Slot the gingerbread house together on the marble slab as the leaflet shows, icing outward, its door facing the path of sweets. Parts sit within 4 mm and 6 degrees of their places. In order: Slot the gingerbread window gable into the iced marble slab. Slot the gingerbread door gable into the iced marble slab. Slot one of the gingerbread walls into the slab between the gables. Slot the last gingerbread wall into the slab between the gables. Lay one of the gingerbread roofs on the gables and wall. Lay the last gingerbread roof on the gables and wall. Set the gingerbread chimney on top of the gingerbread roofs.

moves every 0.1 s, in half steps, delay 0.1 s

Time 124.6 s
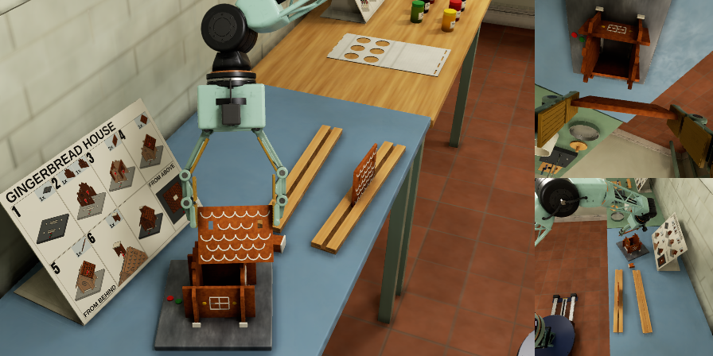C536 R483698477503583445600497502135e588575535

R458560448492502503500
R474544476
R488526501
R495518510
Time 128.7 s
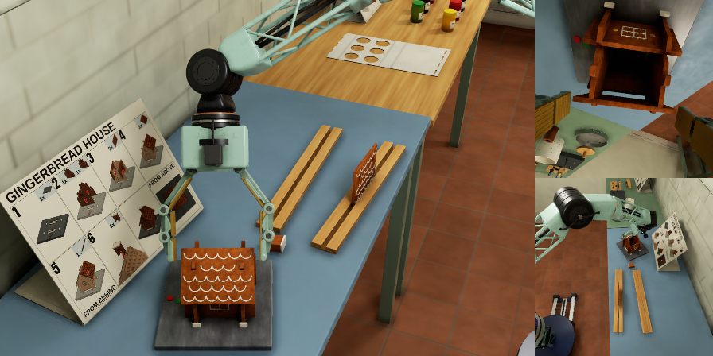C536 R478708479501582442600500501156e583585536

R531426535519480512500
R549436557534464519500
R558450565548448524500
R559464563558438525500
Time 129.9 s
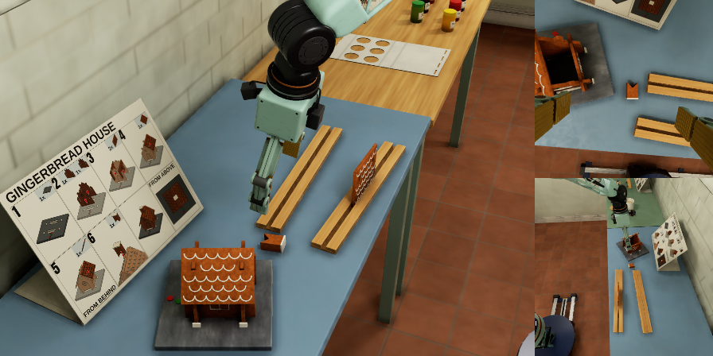C536 R507690515485595528523476594156e616544517

R549498559557422487500
R549502559556424485500
R551502559552424481500
R551504557550424478500
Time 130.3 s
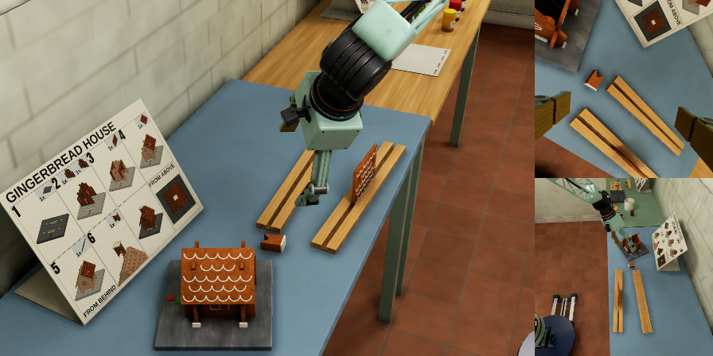C536 R517690527471583548469445577156e623538513

R551506559548424474500
R551508559547424472500
R553510561545424470500
R555512561543424468500
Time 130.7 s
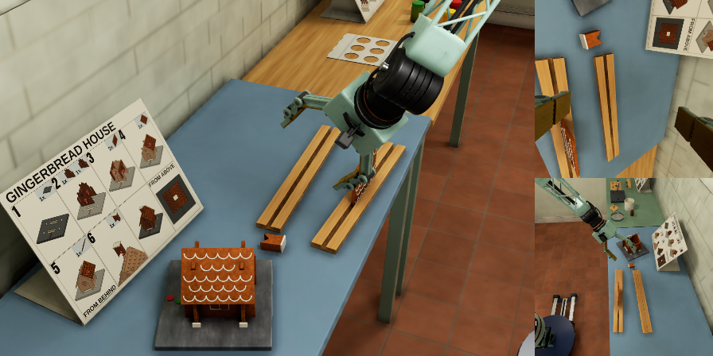C536 R529691541454572552424438519156e629532516

R557512563539424467500
R556514565537426465500
R558518567535426465500
R560520566535426465500
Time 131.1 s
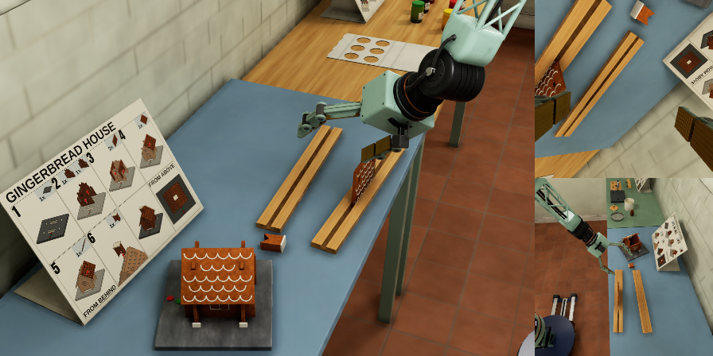C536 R539694552445571545417457466156e634527526

R560522566531426465500
R560524566529430466500
R566532572525436466500
R570542575521446468500
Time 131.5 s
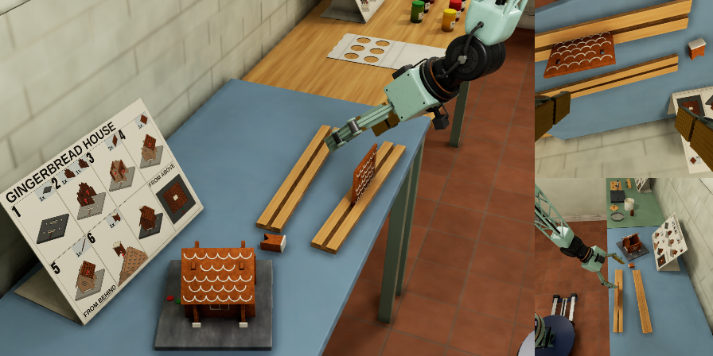C536 R551699566442575532440487421156e637523542

R559548563512464475500
R540552544506484482500
R520542522501498490500
R507528507501502494500
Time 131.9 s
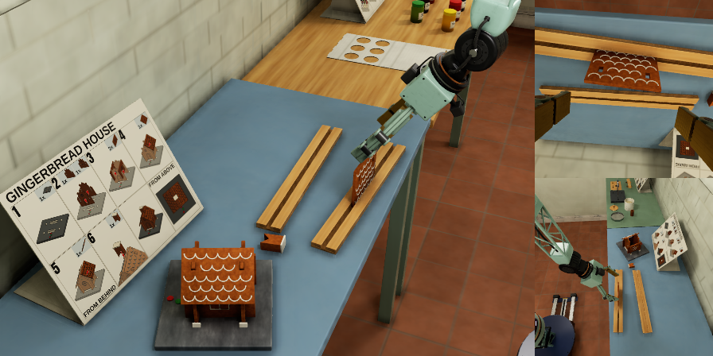C536 R561709576447581526455499411156e633526552

R502514500
hold
hold
hold
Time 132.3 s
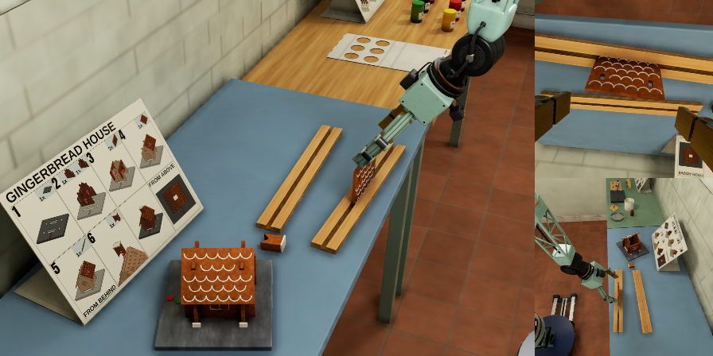C536 R561710576448581527454500411156e631527552

R498512500
R500524500
R498544502
R498556500
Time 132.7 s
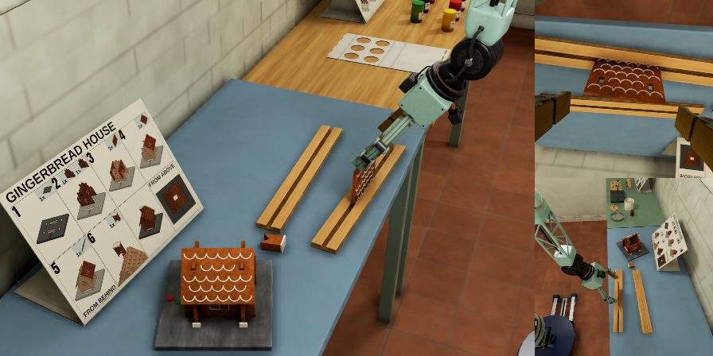C536 R561715576448581527454500411156e627530552

R498562500
R500558500
R502542500
R500526500
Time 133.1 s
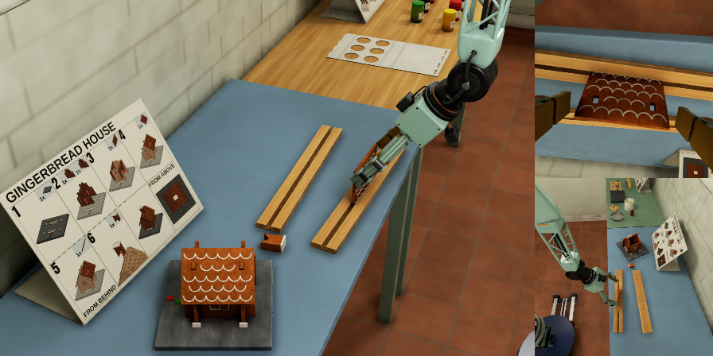C536 R560726576448581527454500411156e616540553

R500512500
hold
hold
hold
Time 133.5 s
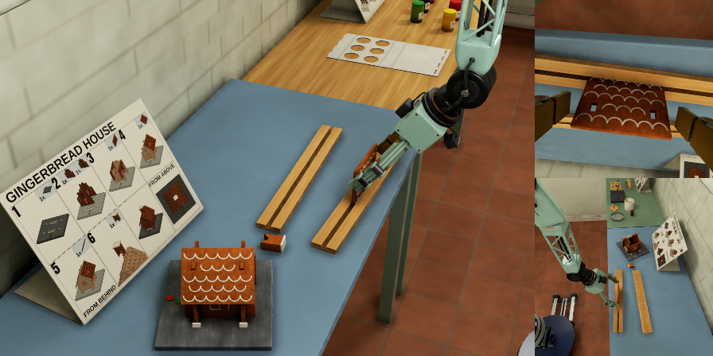C536 R560728576448581527454500411156e614542553

R502500500500500500478
hold
hold
hold
hold
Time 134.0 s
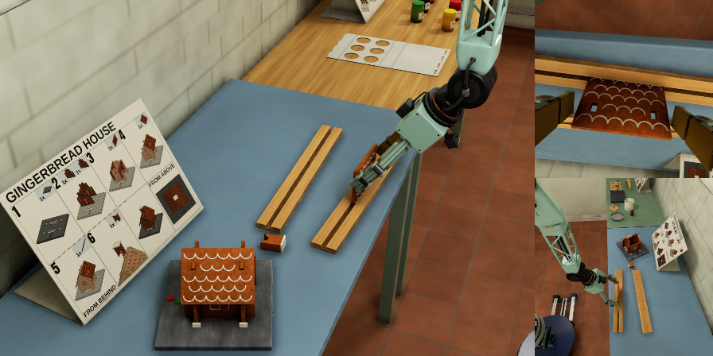C536 R561728576448581527454500411136e614542553

hold
R500498500
R500484500
R500464500
R500434500
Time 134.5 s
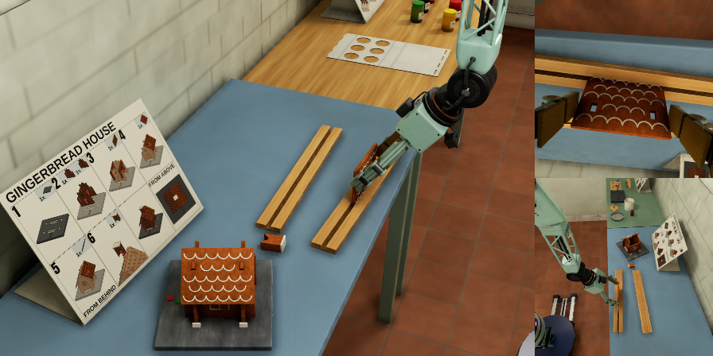C536 R561726576448581527454500411135e617539553

R498414500
R500418500
R500438500
R498468500
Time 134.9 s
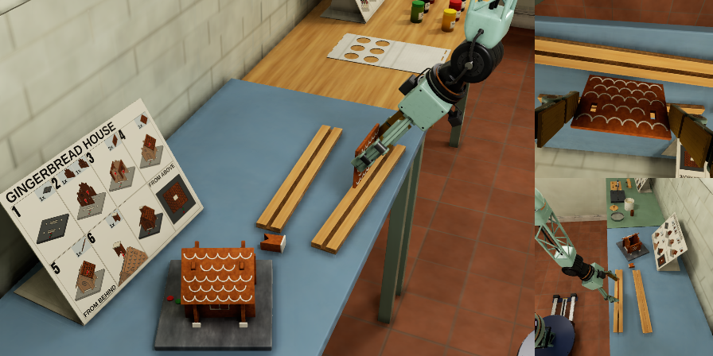C536 R561709576448581527454500411135e632526552

hold
R498500500
hold
R498498498
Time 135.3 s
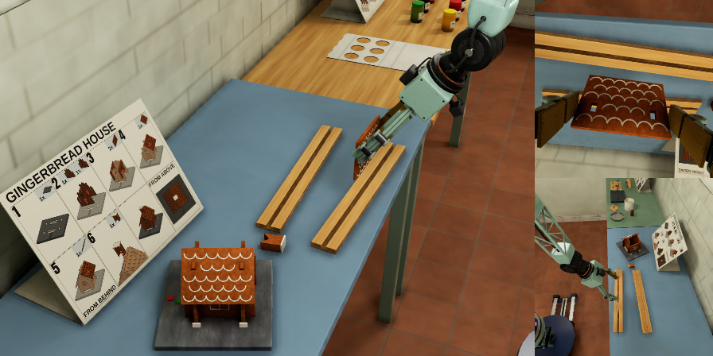C536 R560708576448581527454500411135e634525552

R489500489500502502500
R474500478496508502500
R453498460486524505500
R439496446473542506500
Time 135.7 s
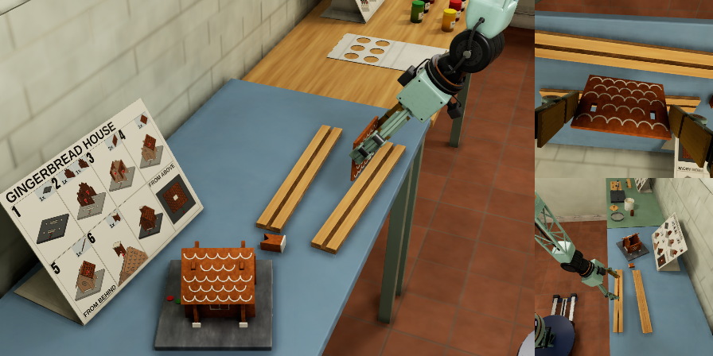C536 R557708573448581527450497413135e633526548

R437494442463556509500
R442494449459564512500
R450494455461564513500
R453492462465560511500
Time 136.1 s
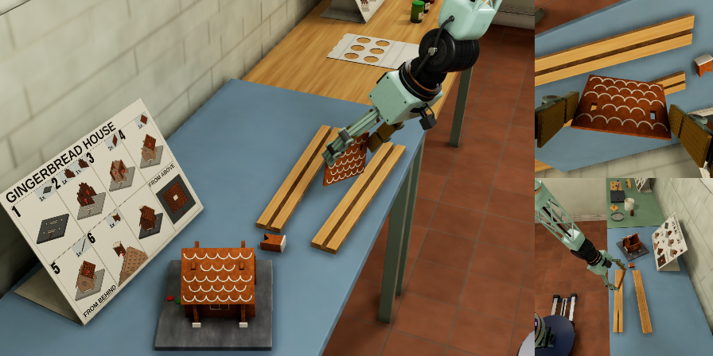C536 R545707562454585527420475445135e631527542

R457492464469554509500
R461492468471552509500
R461494468473552510500
R460494470473552510500
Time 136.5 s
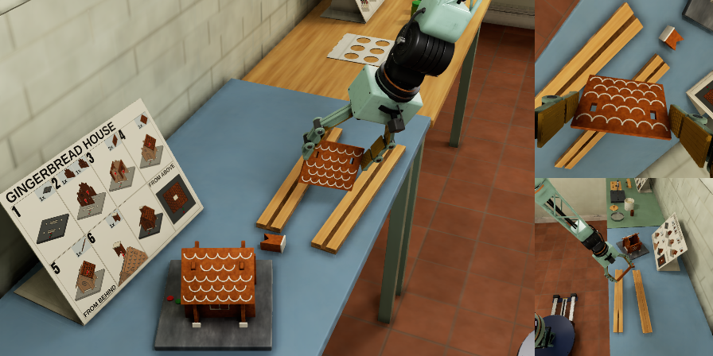C536 R537706555460588525408462488135e628529538

R461492468475552510500
R457492468473556510500
R453492464473562510500
R449492461471568509500
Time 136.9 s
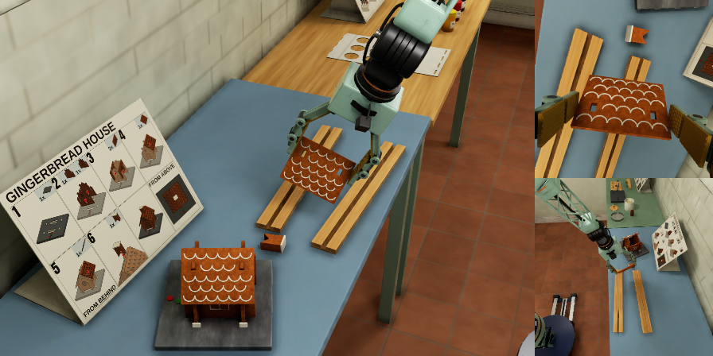C536 R527705547466591524417459538135e625532535

R445490459469574511500
R444488457471578511500
R444492457471580509500
R444492457473582510500
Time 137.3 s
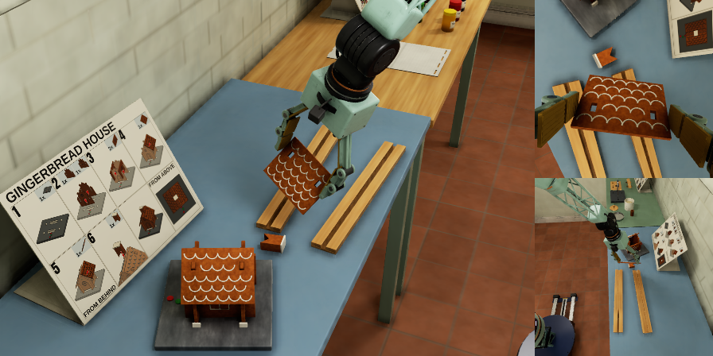C536 R516703538473594522455467583135e619538531

R443490459475582510500
R442492457477582510500
R442492455479582510500
R444492457481584508500
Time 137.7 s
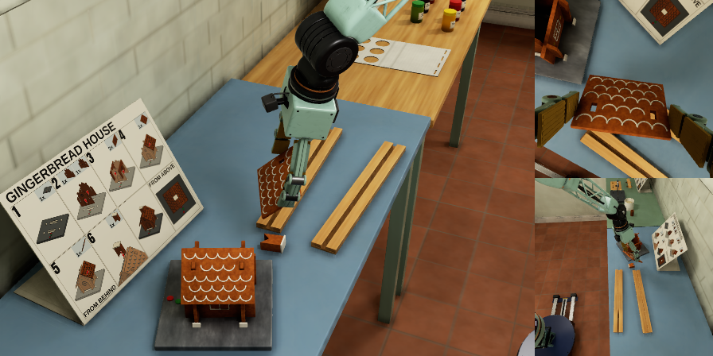C536 R506701530480596521506480598135e611546527

R444494455481584508500
R442496455483584509500
R444496455485584509500
R446498453487584507500
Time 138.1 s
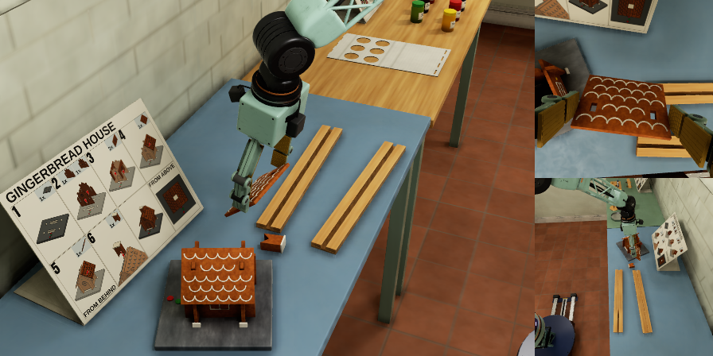C536 R494699521489598519563493577135e602557523

R446502451489586507500
R447508445491584507500
R445516439493578505500
R454526436495560506500
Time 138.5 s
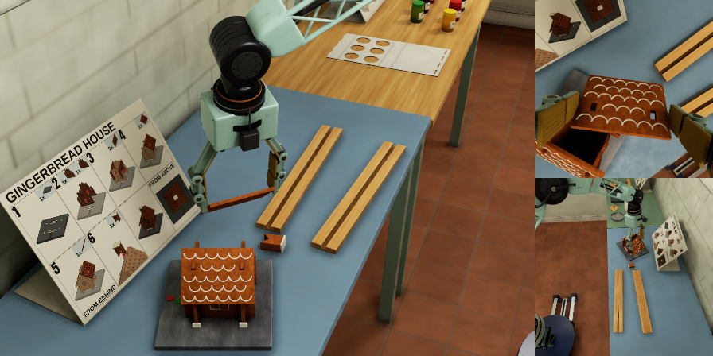C536 R482700508498599516598499520135e592574518

R468538437498538504500
R484536452500516504500
R492526473500504504500
R497514488
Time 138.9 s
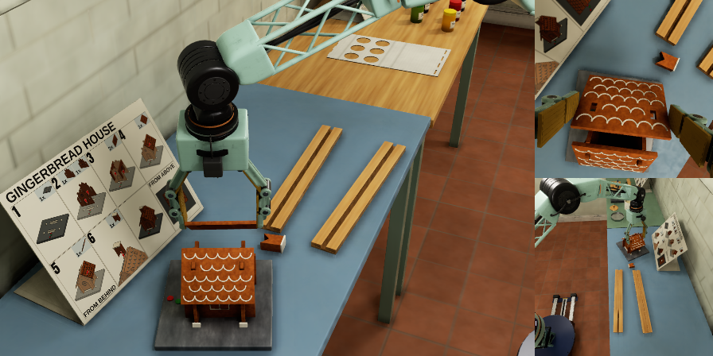C536 R478707498500599516600500501135e587586512

R500502496
hold
hold
hold
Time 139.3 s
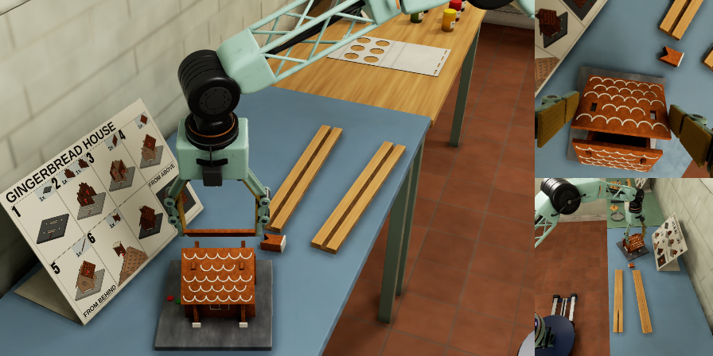C536 R478707497499599516600501502135e587585512

hold
R500502496500502500500
R501506494
R501510490
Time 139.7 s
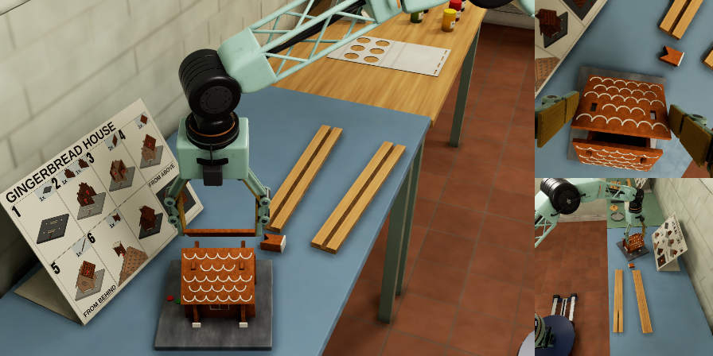C536 R478708497499599516600501501135e587585511

R499508492
R499508492
R499508492
R501508492
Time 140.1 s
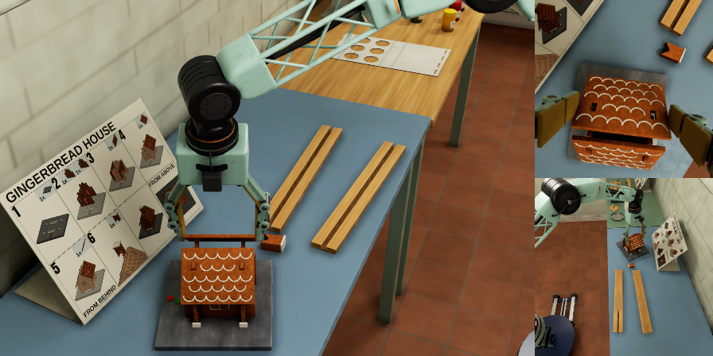C536 R478710495499599516600501501135e586587510

R501508492
hold
hold
hold
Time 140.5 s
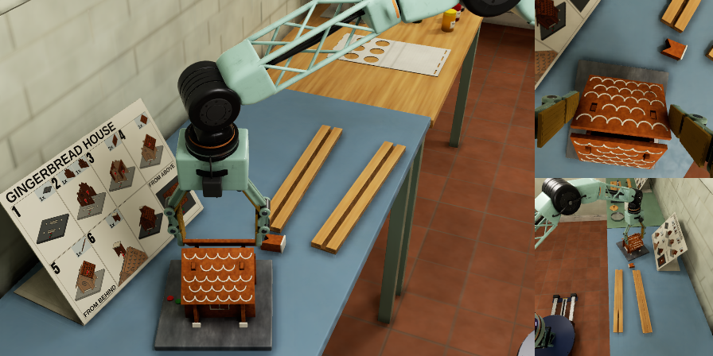C536 R478711494499599516600501501135e586587510

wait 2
R500502498
hold
R501506494
R501508492
R501508492
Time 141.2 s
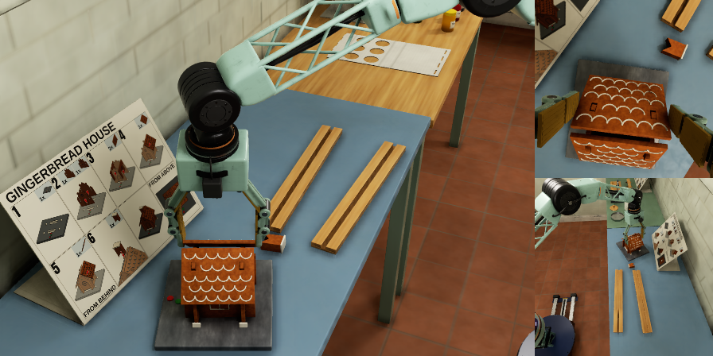C536 R478711493499599516600501501135e586588509

R498504496
R500500498
R500502498
hold
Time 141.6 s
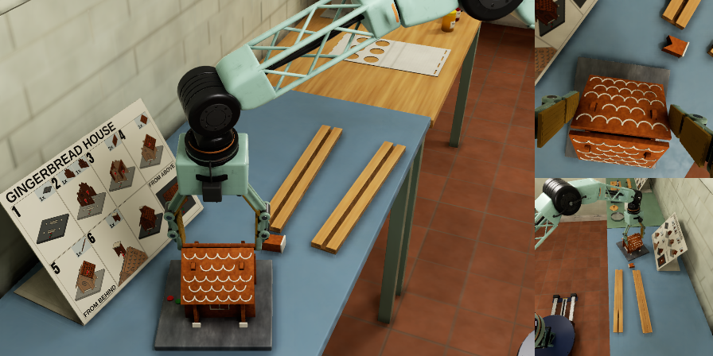C536 R478712492499599516600501501135e586589509

hold
R500502500500500500520
hold
hold
hold
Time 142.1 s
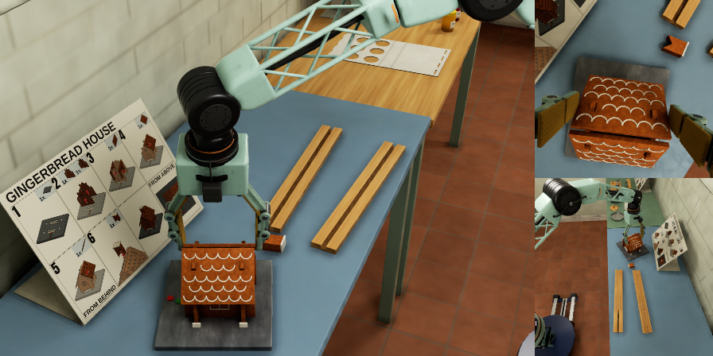C536 R478713492499599516600500501147e586589509

hold
hold
R500496500
R500482500
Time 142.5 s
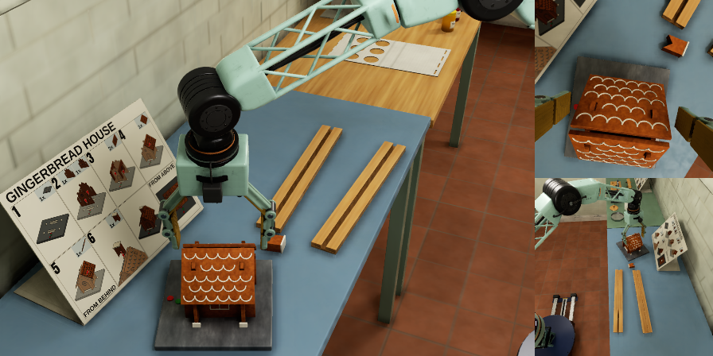C536 R478712492499599516600501501156e586589509

R500464500
R500452500
R500452500
R500470500
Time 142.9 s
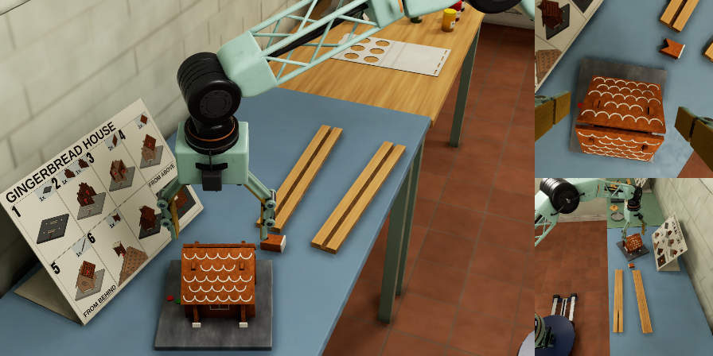C536 R478703492499599516600501501156e588585509

hold
hold
hold
R505498509500500500460
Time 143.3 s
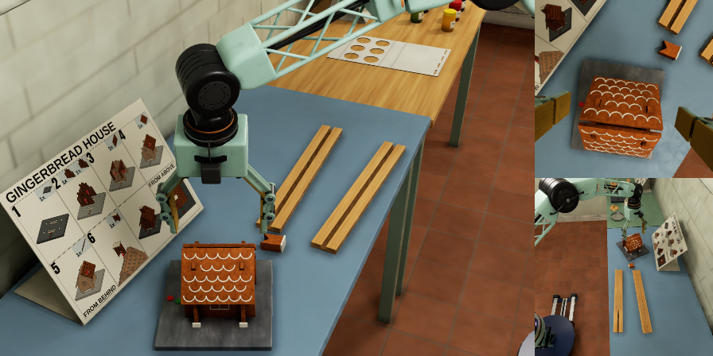C536 R478703492499599516600501501156e588585509

R512500519500498500460
R523500536500486500460
R532500549500470502460
R539502562500452504460
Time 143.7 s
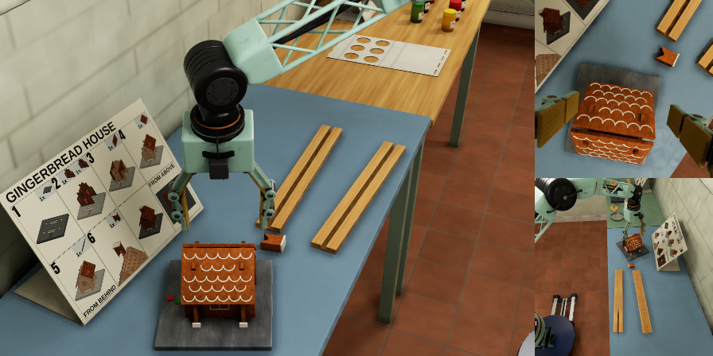C536 R483703500496599516599502515114e591577513

R542504566500440504460
R544514568502430504460
R546522572504426504463
R550528571505422507500
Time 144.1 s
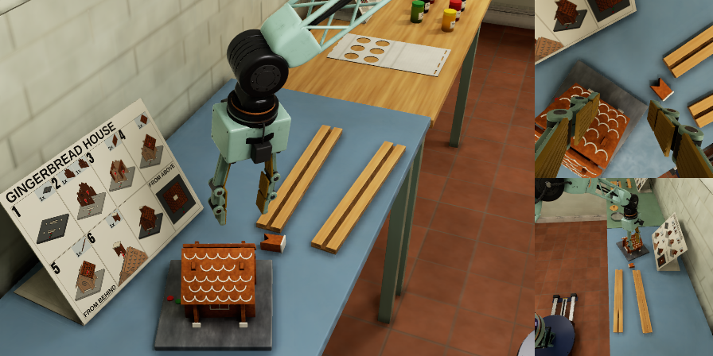C536 R492707515484598512578505562057e601560522

R552538569509420507500
R553552561513420507500
R550564551515424507500
R539570534512446505500
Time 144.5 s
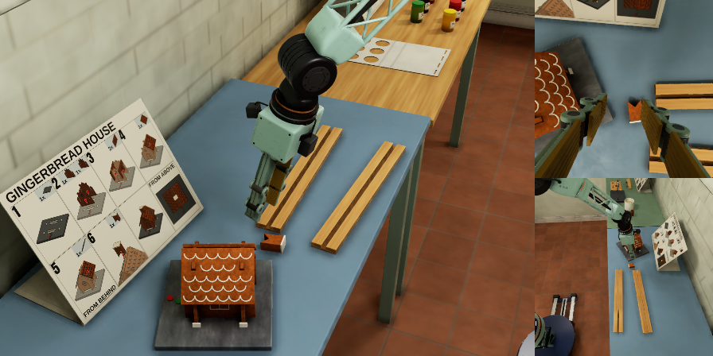C536 R501716526473596509539502592056e606551530

R525566516506470503500
R509550507504488500500
R504532502
hold
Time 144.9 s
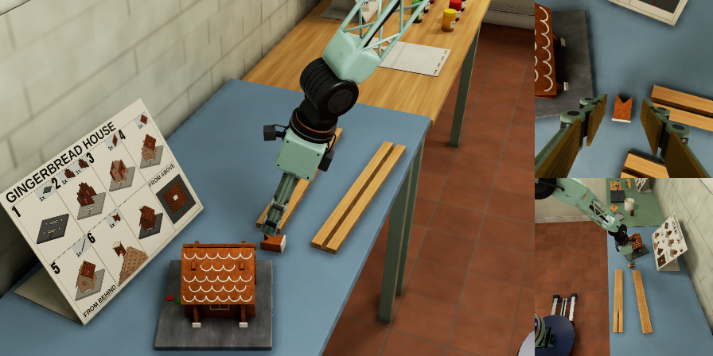C536 R504727528470595508525500597056e603555531

R500502500
hold
hold
R500508500
